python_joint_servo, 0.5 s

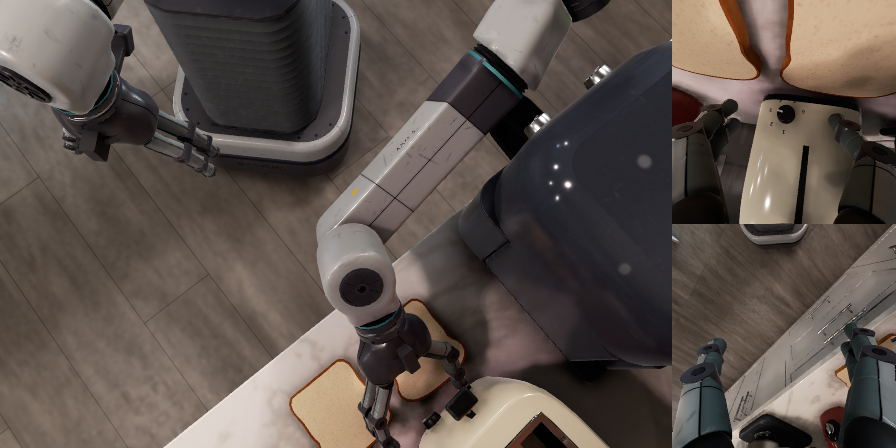R joints 141 10 -94 82 125 -97 -17, 564 42 222, 0 0 -100, 0 100 0, 126, tips 0 -75 146, 12 74 147, -12 74 147. L joints -46 139 43 95 58 -63 21, 807 392 53, 60 44 -67, -68 73 -13, 100, tips 0 59 146, 12 -58 147, -12 -58 147. Torso joints 157. Camera 771 284 871, -22 -3 -97, -11 99 -1
right.servo_j([2.453, 0.170, -1.649, 1.438, 2.187, -1.687, -0.293])
right.gripper.move(0.126)
right.move_thumb(0.000, -0.075, 0.146)
right.move_index(0.012, 0.074, 0.147)
right.move_middle(-0.012, 0.074, 0.147)
left.servo_j([-0.800, 2.425, 0.758, 1.650, 1.013, -1.095, 0.369])
left.gripper.move(0.100)
left.move_thumb(0.000, 0.059, 0.146)
left.move_index(0.012, -0.058, 0.147)
left.move_middle(-0.012, -0.058, 0.147)
torso.move(0.157)

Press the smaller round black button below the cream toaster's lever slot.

right.servo_j([2.454, 0.176, -1.648, 1.445, 2.188, -1.686, -0.290])
left.servo_j([-0.648, 2.344, 0.796, 1.915, 1.039, -1.269, 0.403])
left.gripper.move(0.126)
left.move_thumb(0.000, 0.075, 0.146)
left.move_index(0.012, -0.074, 0.147)
left.move_middle(-0.012, -0.074, 0.147)
